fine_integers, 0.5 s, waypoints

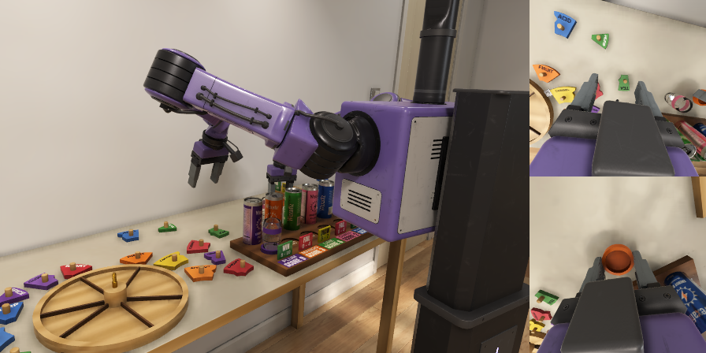R 611 -4 62, 9 -1 -100, -16 -99 0, 54. L 547 301 176, 36 9 -93, 26 -97 0, 68. Base. Camera -474 677 466, 84 -48 -25, -49 -87 4
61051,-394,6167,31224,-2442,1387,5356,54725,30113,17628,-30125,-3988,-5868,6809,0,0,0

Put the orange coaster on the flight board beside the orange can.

58682,584,17994,31223,-2443,1333,4808,54671,30185,17568,-30127,-3987,-5880,6809,0,0,-8
